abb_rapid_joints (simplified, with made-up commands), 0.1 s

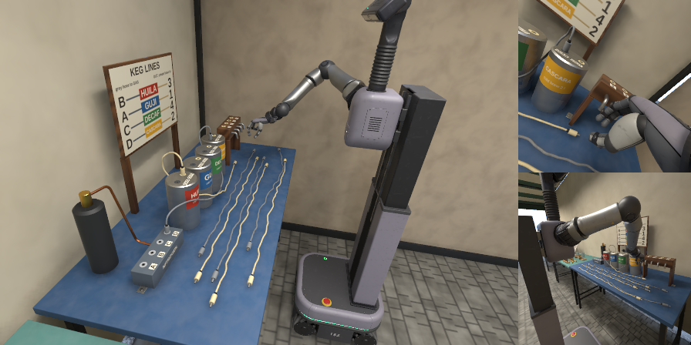R joints 126 56 21 110 16 29 -55, 552 -243 185, 26 20 -94, 95 -22 22, 19, tips 13 24 105, 20 55 106, 5 55 106, -8 34 56. Torso joints 809. Base. Camera 293 1119 726, 14 -87 -48, -98 -18 5
MoveAbsJ [125.7,56.0,21.4,109.9,15.5,28.6,-54.5], v10, fine, tool0;
g_MoveTo 18.6;
Set_thumb [12.8,24.0,104.6];
Set_index [19.9,55.0,105.5];
Set_middle [5.1,55.4,105.7];
Set_ring [-8.1,34.1,55.8];
Set_torso [809.0];
Set_base [0.0,0.0,0.0];

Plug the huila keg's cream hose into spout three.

MoveAbsJ [103.7,53.1,34.0,96.7,1.9,26.5,-45.0], v1000, fine, tool0;
g_MoveTo 19.0;
Set_thumb [12.9,23.7,104.7];
Set_index [19.9,55.1,106.0];
Set_middle [5.1,55.6,105.8];
Set_ring [-8.1,34.1,55.9];
Set_base [0.0,-0.1,0.0];
